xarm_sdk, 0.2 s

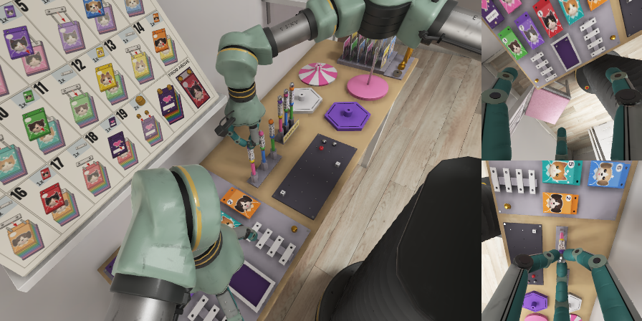R 597 -33 189, 0 5 -100, 89 -45 -2, 9, tips 0 -12 146, 11 5 146, -11 7 146. L 420 270 257, 0 0 -100, 0 -100 0, 142, tips 0 82 147, 71 -41 147, -71 -41 147. Camera 282 303 699, 45 -42 -79, -79 -59 -14
right.set_servo_cartesian([596.5, -32.7, 188.6, -178.7, -2.3, 63.1])
right.set_gripper_position(53)
right.move_thumb(0.0, -12.0, 145.8)
right.move_index(10.7, 5.3, 146.0)
right.move_middle(-11.4, 6.7, 146.0)
left.set_servo_cartesian([420.5, 270.3, 257.0, 180.0, 0.1, 0.0])
left.set_gripper_position(850)
left.move_thumb(0.0, 82.0, 146.6)
left.move_index(71.1, -41.0, 146.5)
left.move_middle(-71.1, -41.0, 146.5)

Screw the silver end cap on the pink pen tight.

right.set_servo_cartesian([596.6, -33.3, 189.4, -177.5, -1.4, 25.1])
right.set_gripper_position(0)
right.move_thumb(0.0, -7.5, 143.9)
right.move_index(4.6, 3.2, 143.0)
right.move_middle(-5.5, 3.4, 142.9)
left.set_servo_cartesian([420.6, 270.4, 256.8, 180.0, 0.1, 0.0])
